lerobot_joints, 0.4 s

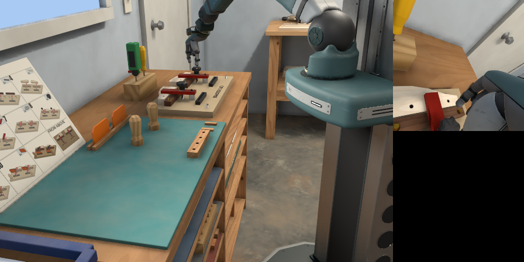R joints 77 53 70 19 2, 251 -711 920, 1 0 -100, 21 -98 1, 32, tips 15 15 124, 15 79 125, 6 44 75. Torso joints 637. Base. Camera 671 857 1284, -24 -89 -39, -96 27 -3
{"j1.pos": 76.8, "j2.pos": 53.3, "j3.pos": 70.0, "j4.pos": 18.8, "j5.pos": 1.7, "grip.pos": 33, "thumb_x.pos": 15.1, "thumb_y.pos": 14.5, "thumb_z.pos": 124.1, "index_x.pos": 14.8, "index_y.pos": 79.4, "index_z.pos": 125.4, "middle_x.pos": 6.3, "middle_y.pos": 43.7, "middle_z.pos": 74.6, "t1.pos": 637.5, "forward.pos": 0.0, "left.pos": 0.0, "turn_left.pos": 0.0}

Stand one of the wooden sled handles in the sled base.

{"j1.pos": 70.2, "j2.pos": 47.0, "j3.pos": 80.7, "j4.pos": 14.5, "j5.pos": 1.4, "grip.pos": 32, "thumb_x.pos": 15.2, "thumb_y.pos": 15.5, "thumb_z.pos": 124.1, "index_x.pos": 14.8, "index_y.pos": 78.4, "index_z.pos": 125.4, "middle_x.pos": 6.3, "middle_y.pos": 43.7, "middle_z.pos": 74.7, "t1.pos": 637.5, "forward.pos": 0.0, "left.pos": 0.0, "turn_left.pos": 0.0}
